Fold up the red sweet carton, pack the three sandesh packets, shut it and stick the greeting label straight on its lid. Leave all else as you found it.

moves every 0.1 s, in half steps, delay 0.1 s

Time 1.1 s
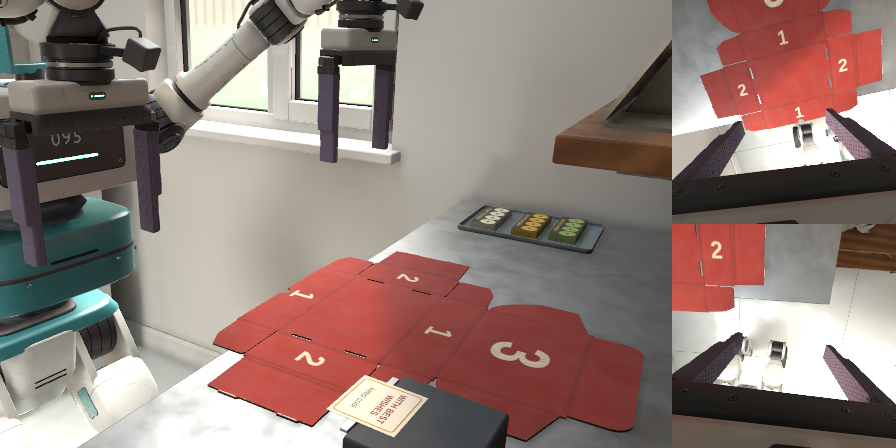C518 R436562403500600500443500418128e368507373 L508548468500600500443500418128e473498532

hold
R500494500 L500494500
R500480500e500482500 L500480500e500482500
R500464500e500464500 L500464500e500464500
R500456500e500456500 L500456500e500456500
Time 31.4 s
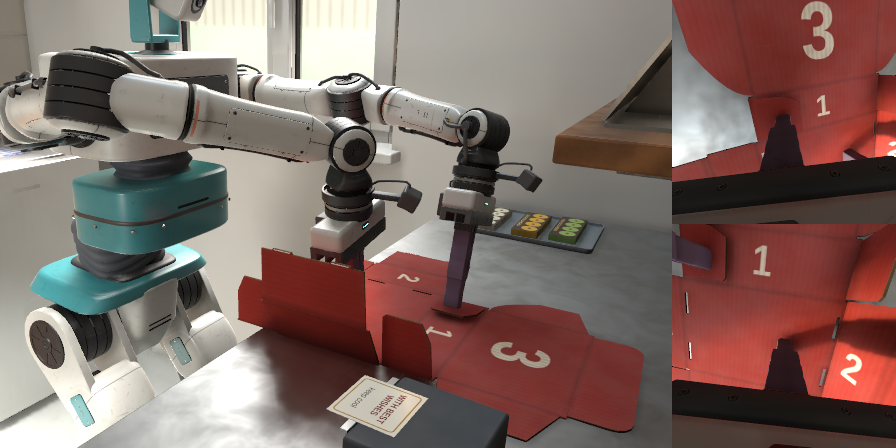C518 R508605444507599511451513414000e434523413 L547601458487596477452473416000e508533532

L500434531509502495500
L490438546511502495500
L478452558512500494500e524426573
L467476571511500495500e523430585
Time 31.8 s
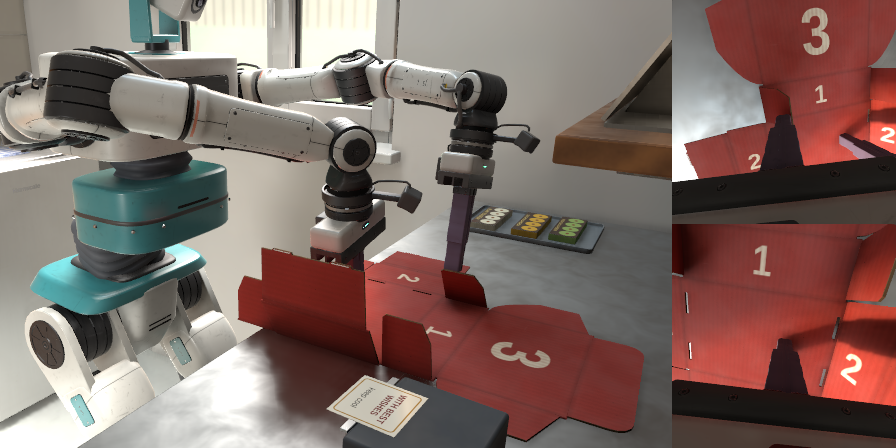C518 R508605444507599511451513414000e434523413 L545588466492598484451482415000e513519544

L458498580510500497500
L454512585509500500500
L452518586508500498500
L449520585508500498500
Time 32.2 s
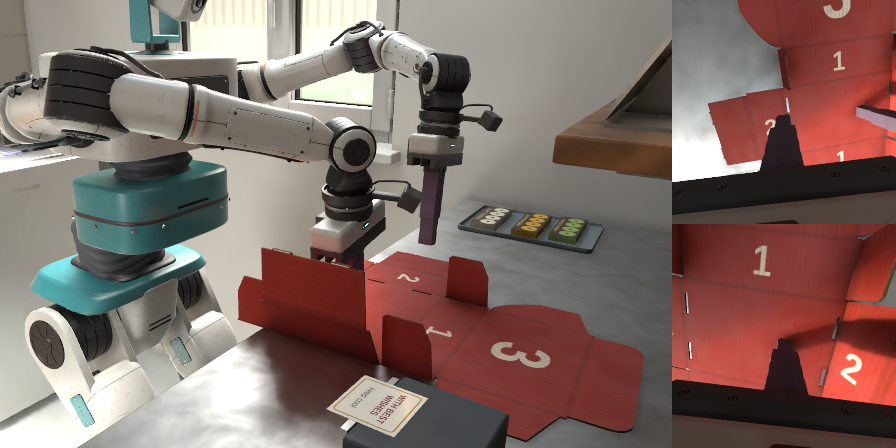C518 R508605444507599511451513414000e434523413 L537586482495599489451488414000e516510559

L451522584509502500500
L453524583509502500500e496482567
L454526580508500498500e494482562
L457538569508500498500e497494547
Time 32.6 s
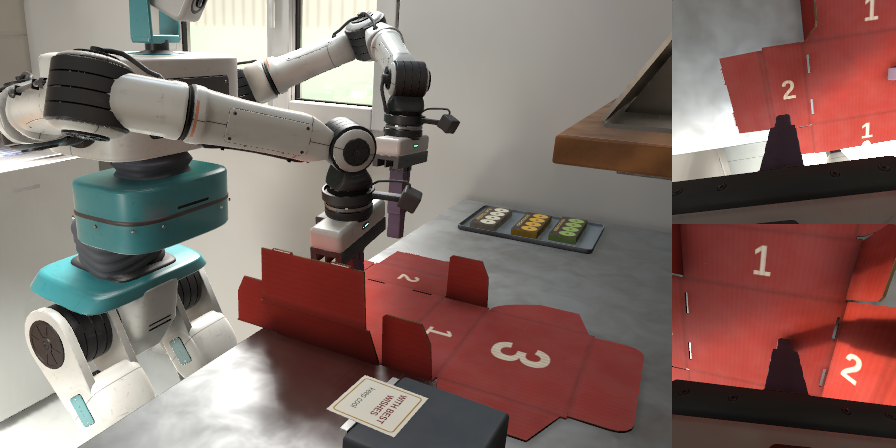C518 R508605444507599511451513414000e434523413 L525591503498600495450495413000e516504580

L466554556508500498500e501504529
L475560535506500499500e505512509
L487556518e507516496
L495542507503502501500
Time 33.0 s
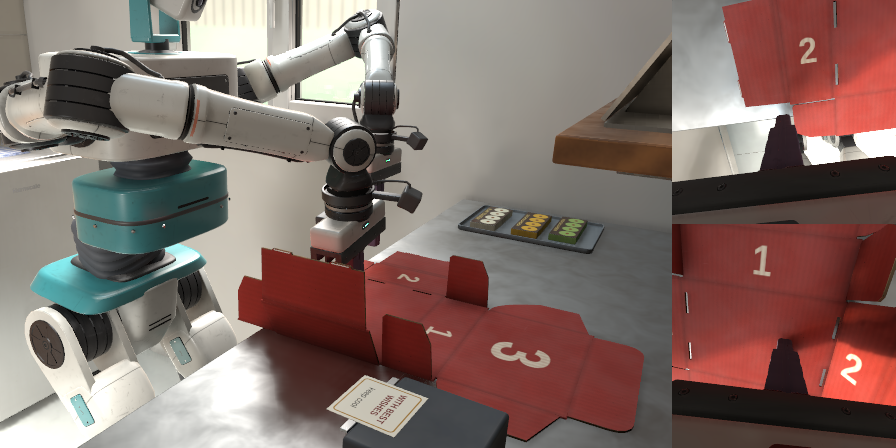C518 R508605444507599511451513414000e434523413 L518602514500600499451499413000e517506583

L499526498
L497514490
L495506487
L494506483
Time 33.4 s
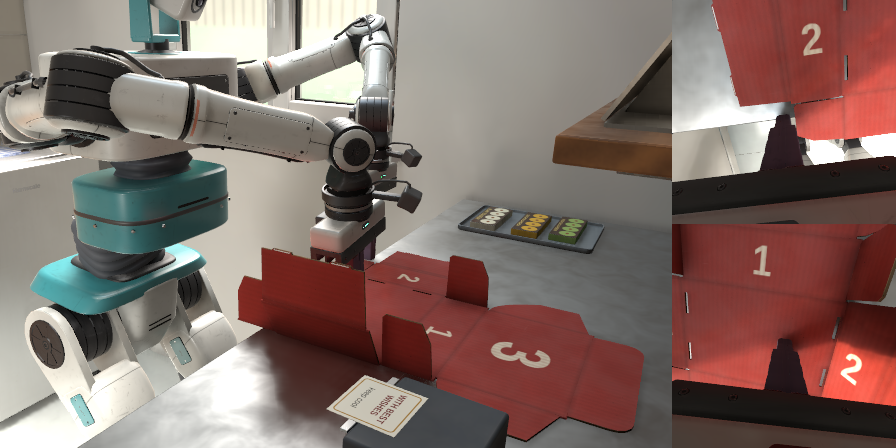C518 R508605444507599511451513414000e434523413 L517606514501600500450500413000e518507581

L494506485
L496502488
L498496492
L499486494
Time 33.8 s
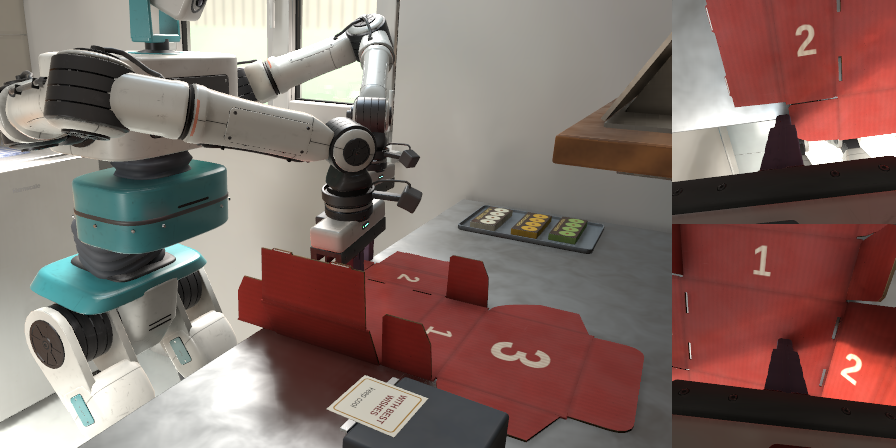C518 R508605444507599511451513414000e434523413 L516606512501600500450501413000e518507580

L497476490
L494466485
L492460480
L487458471494500505500
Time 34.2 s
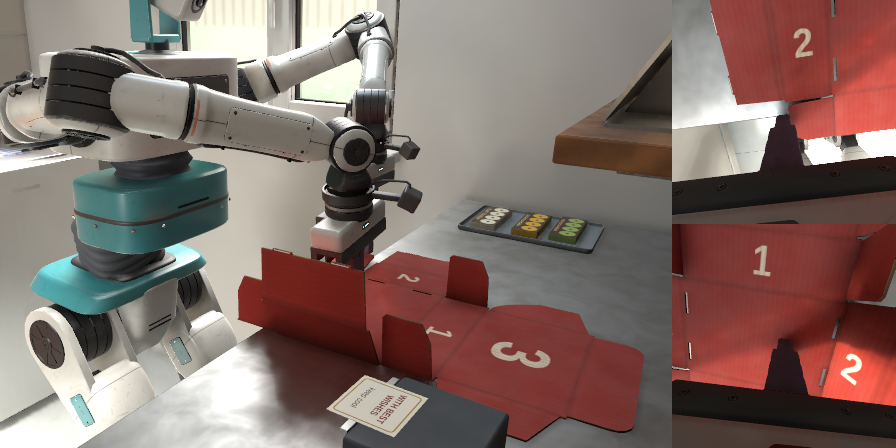C518 R508605444507599511451513414000e434523413 L516601512501600501450501413000e517505580

L481462463488500508500
L475470452484500508500e496492500
L471480443483500511500e498496496
L470494441483500511500
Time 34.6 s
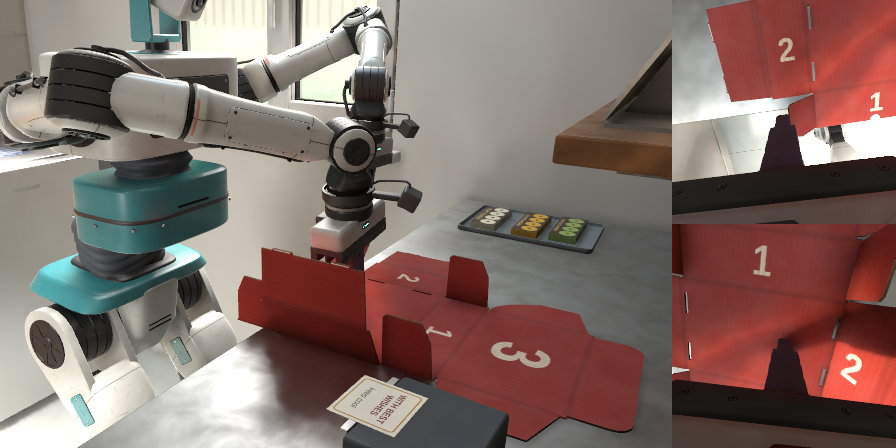C518 R508605444507599511451513414000e434523413 L512592506497600494450494413000e515503581

L473502444483500511500
L473512447485500510500
L473522447486500507500
L476534454488500506500
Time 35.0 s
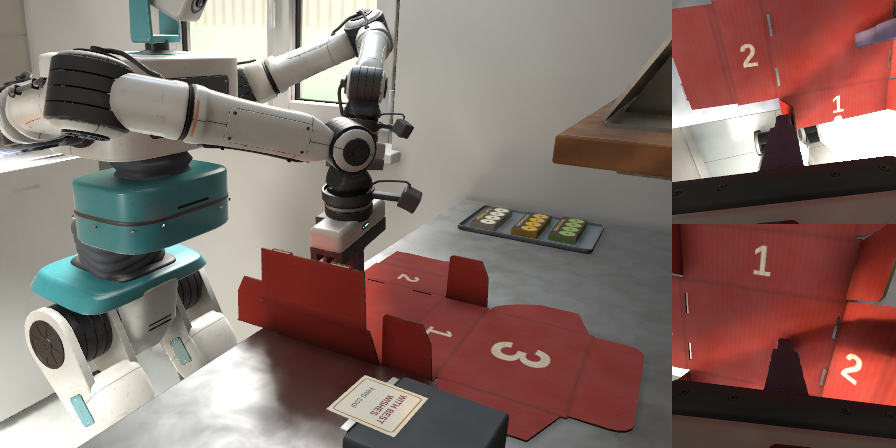C518 R508605444507599511451513414000e434523413 L505592494490598483451480415000e517505577

L481542463489500505500e506518477
L488546472
L493546481
L498532492
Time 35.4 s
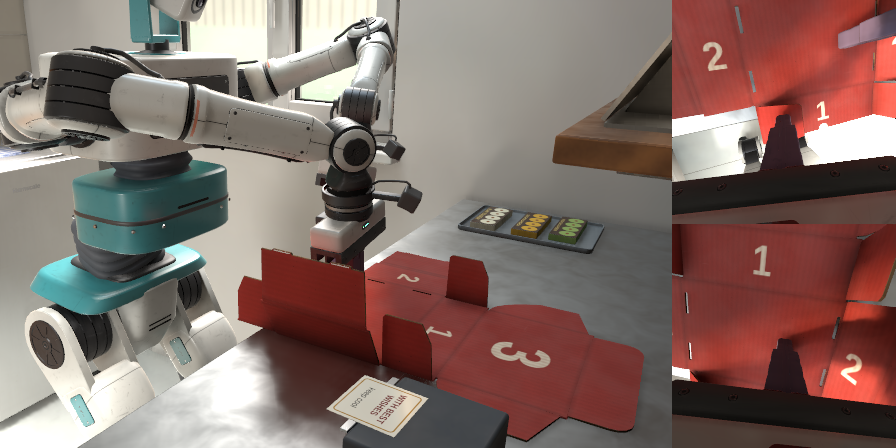C518 R508605444507599511451513414000e434523413 L500601485487596476452473417000e518511570

hold
hold
L506486504503500501500
L511466508504500500500
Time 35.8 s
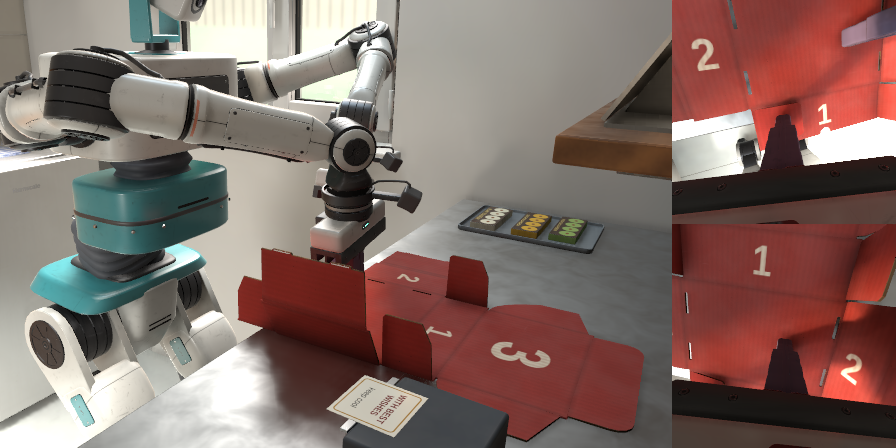C518 R508605444507599511451513414000e434523413 L500603484487596476452473417000e518511570

L523442510507500496500
L537426515511500495500
L557432523514500493500
L575450529516500492500e488474504
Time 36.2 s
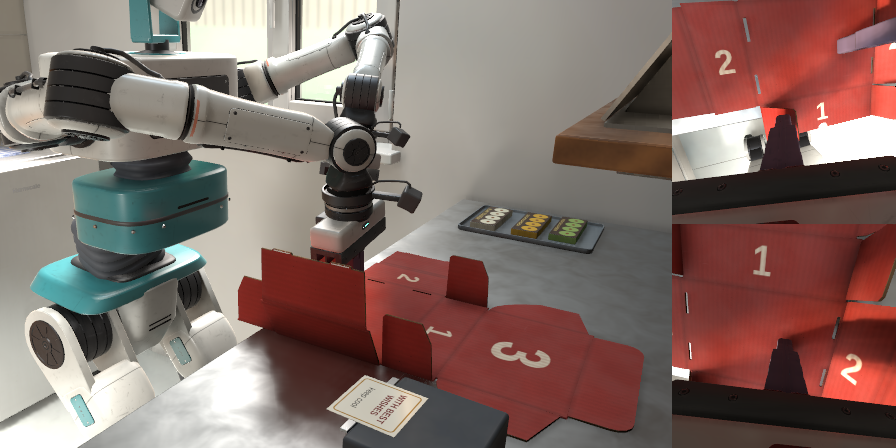C518 R508605444507599511451513414000e434523413 L504592487490598481452478415000e517506572

L584476540514500493500e494486510
L587498552512500494500
L587516561511500495500
L587530563511500495500
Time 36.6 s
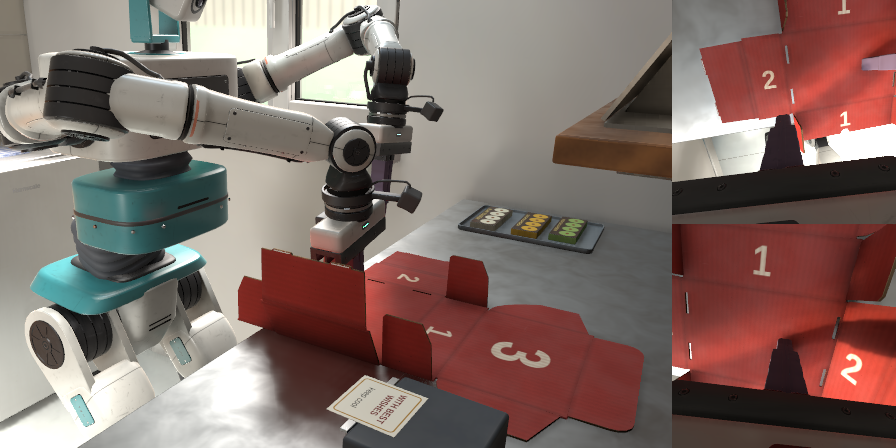C518 R508605444507599511451513414000e434523413 L524585498495600492451491413000e516505577

L584536563509500495500e507518528
L580540560507500496500
L575546554504500495500
L567556547504500495500
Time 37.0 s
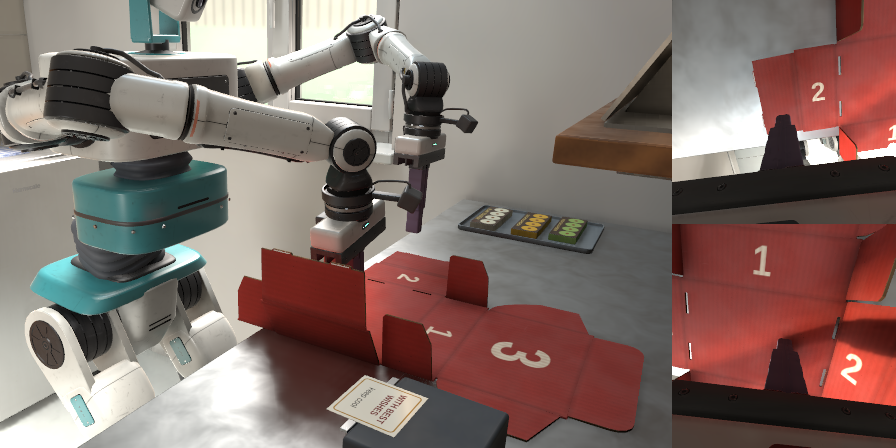C518 R508605444507599511451513414000e434523413 L539591510498600497450496413000e518508582

L550558533505500497500
L532556518
L516542505
L505528497
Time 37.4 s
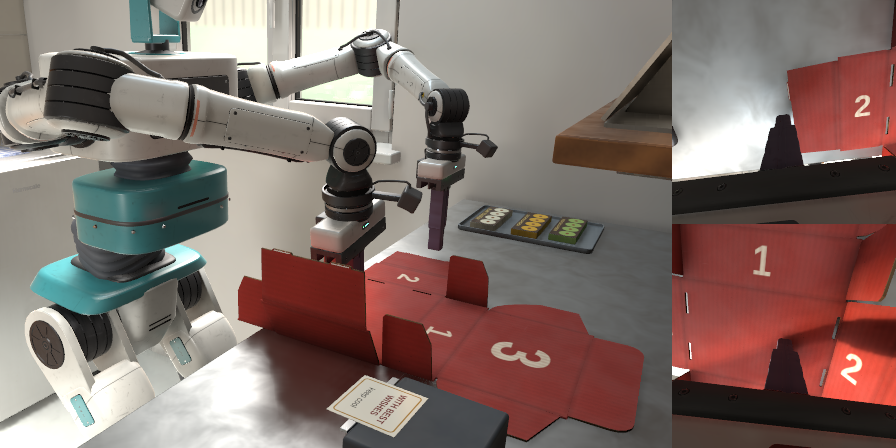C518 R508605444507599511451513414000e434523413 L550603518500600500450500413000e520515583

L497514490
L495506487e499494489
L492506484
L492506484
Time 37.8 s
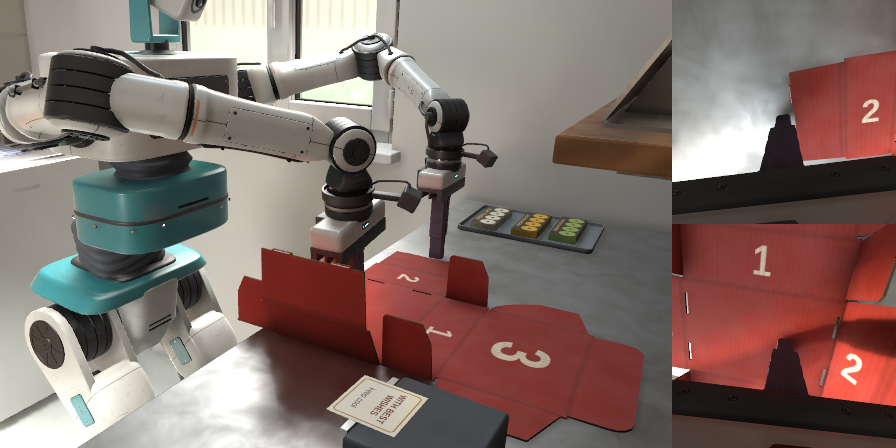C518 R508605444507599511451513414000e434523413 L550606517500600500450500413000e521516582

L496500488498500501500
L498494492495500503500
L498484492486500507500
L497478490478500514500
